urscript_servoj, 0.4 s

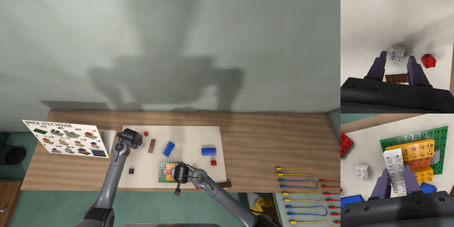R joints -11 20 -48 104 -28 -81 80, 192 -54 884, 0 0 -100, 2 100 0, 31. L joints -8 3 -5 87 -15 -79 -97, 371 216 857, 0 0 -100, 89 -46 0, 46. Torso joints 658. Base. Head 0 68. Camera 217 0 1766, 37 0 -93, 0 -100 0
servoj([-0.1949, 0.3461, -0.8387, 1.8174, -0.4916, -1.4129, 1.3995]) # right
rq_move(172) # right
servoj([-0.1310, 0.0594, -0.0876, 1.5266, -0.2563, -1.3870, -1.7008]) # left
rq_move(131) # left
set_torso([0.658])
set_base([0.000, 0.000, 0.0000])
set_head([-0.0012, 1.1870])

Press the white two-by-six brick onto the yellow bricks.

servoj([-0.1666, 0.3526, -0.8745, 1.7718, -0.4719, -1.3730, 1.4038]) # right
rq_move(255) # right
servoj([-0.1318, 0.0597, -0.0844, 1.5290, -0.2580, -1.3890, -1.7022]) # left
set_base([0.000, 0.000, -0.0001])
set_head([0.0002, 1.1869])
